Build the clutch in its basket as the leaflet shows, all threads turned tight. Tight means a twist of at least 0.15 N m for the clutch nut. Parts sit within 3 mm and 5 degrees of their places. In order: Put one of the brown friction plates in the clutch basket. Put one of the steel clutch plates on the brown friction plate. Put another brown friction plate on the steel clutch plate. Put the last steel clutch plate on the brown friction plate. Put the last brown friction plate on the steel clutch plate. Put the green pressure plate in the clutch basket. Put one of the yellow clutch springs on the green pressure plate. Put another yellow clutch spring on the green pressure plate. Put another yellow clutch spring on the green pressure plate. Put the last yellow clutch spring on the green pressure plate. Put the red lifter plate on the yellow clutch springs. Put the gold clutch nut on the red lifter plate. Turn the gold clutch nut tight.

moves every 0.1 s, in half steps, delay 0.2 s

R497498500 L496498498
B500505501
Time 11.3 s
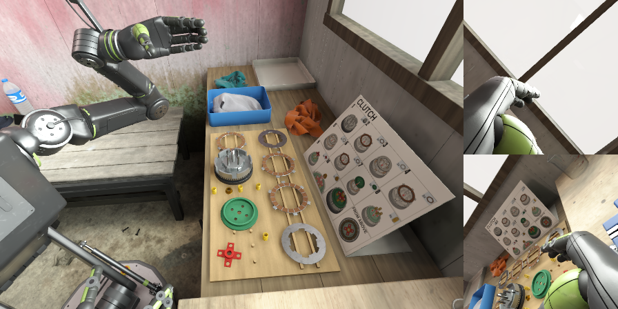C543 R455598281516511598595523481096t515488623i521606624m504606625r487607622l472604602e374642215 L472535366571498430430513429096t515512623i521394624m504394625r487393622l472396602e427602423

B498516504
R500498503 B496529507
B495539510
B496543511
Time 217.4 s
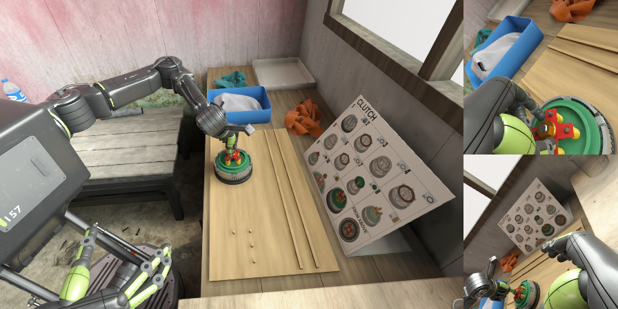C543 R455584291512512599596523485096t515488623i521606624m504606625r487607622l472604602e381633227 L493639402500600500468500405014t515473625i515433625m506456574r490460566l479461559e443583440

hold
Lt500494500i500504500
L496498498
Li500504500
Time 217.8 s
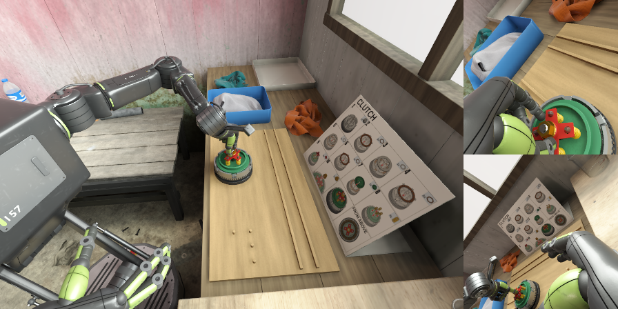C543 R455584291512512599596523485096t515488623i521606624m504606625r487607622l472604602e381633227 L494639402500600500468500405013t515473625i515433625m506456574r490460566l479461559e443583440

L497498500500504500500t500501499i501504500
L498498501500518500500t500495498
L497498500500536500500t500492498i501506498m500500498r500500498l500500499
L499498498500566500500t500491498m500500497r500500497l500500498
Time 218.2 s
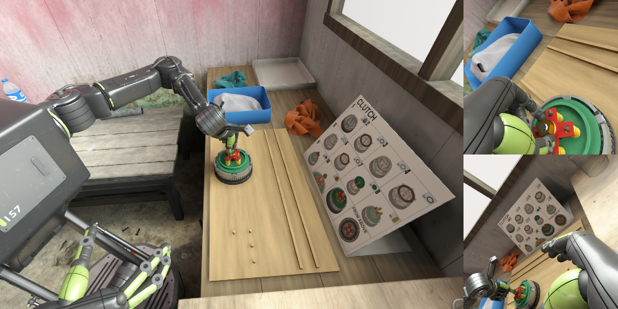C543 R455584291512512599596523485096t515488623i521606624m504606625r487607622l472604602e381633227 L494639402500600500462500407008t515470624i516437626m506456574r490460566l479461559e442583441

L499500498500592500500t500492498i500506498
L497498500500604500500t500492498i501507498m500500497r500500497l501500497
L497498500502606499500t500491498i501508498m500500497
L499498498502600499500t500490497i502510497m500500497r500499497l501499498
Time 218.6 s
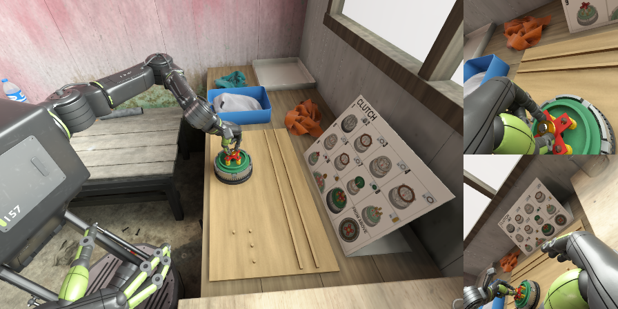C543 R455584291512512599596523485096t515488623i521606624m504606625r487607622l472604602e381633227 L493639401499600500415499448006t516467624i515437625m506456571r490460563l478461557e429583452

L499498498500596500500t500489497i502511497m500500497l500499498
L500500500500588500500t500488496i502512496m500500497r500499498
L500500500500582500500t501486496i502513496m500500497r500499498l500500498
L499500498500578500500
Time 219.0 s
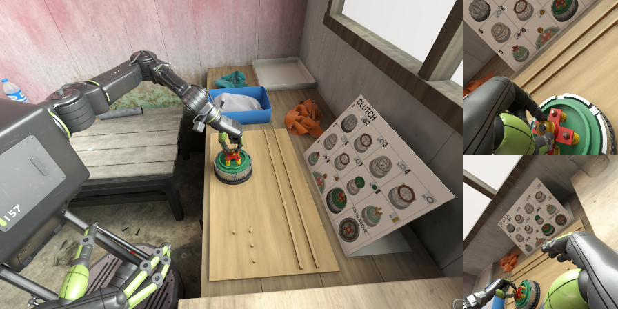C543 R455584291512512599596523485096t515488623i521606624m504606625r487607622l472604602e381633227 L493639401499600500402499518005t516467624i516438625m506456568r490459560l479459554e415584459

L499500498500576500500t501484495i502515495m500500498r500499498l500499498
L499500498500576500500t500483494i502516494r500499498
L500500497500578500500t501482494i503517494m500499498
L500500497500582500500t501481493r500499498l500500499
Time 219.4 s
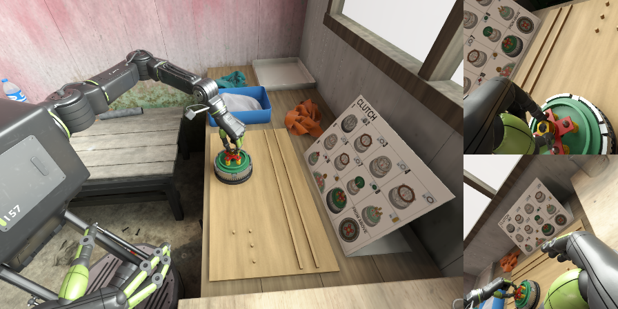C543 R455584291512512599596523485096t515488623i521606624m504606625r487607622l472604602e381633227 L493639401500600500428500569005t516467624i515438625m506456565r490458558l478459552e414584459

L500500497500586500500
Re499500498 L499500496503596500500e568492463
L501500494503604500500
L501500494501606502500
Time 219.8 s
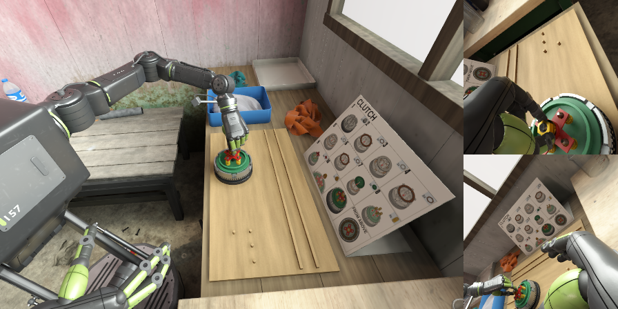C543 R455584291512512599596523485096t515488623i521606624m504606625r487607622l472604602e381633227 L494639401501600500485500599005t516467624i516438625m506455564r490457556l478459551e425583454

L498500494501608502500
L498498494501578502500
hold
L498498494503508500500
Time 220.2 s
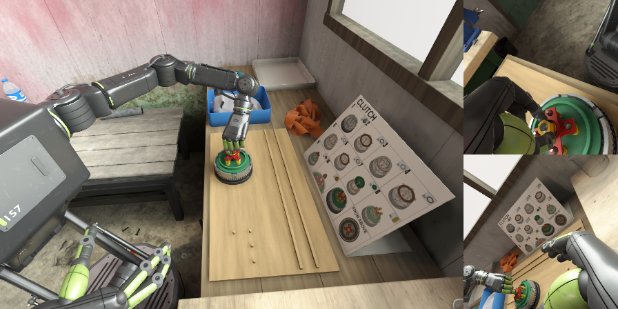C543 R455584291512512599596523485096t515488623i521606624m504606625r487607622l472604602e381633227 L494639401501600499553501585005t518467624i517439625m506455564r490457556l478459551e440583443

Lt498480493m500500499l500499499
Lt498482494i501515495
L498498494501498502500t499492498i500507498l501500500
L498498494501492502500t500501500i500499500m500500501l500501501
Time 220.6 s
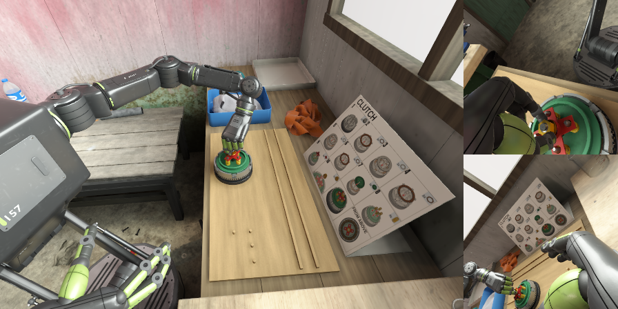C543 R455584291512512599596523485096t515488623i521606624m504606625r487607622l472604602e381633227 L494639401501600499556500583005t517467624i516439625m507455563r490457556l478458551e441583442

L499498496500476500500t500502500i501497500m500500501
L497500497500460500500t500502499i501496500
Re500502500 L494500499500436500500e455494539
L494500502500412500500i500500501
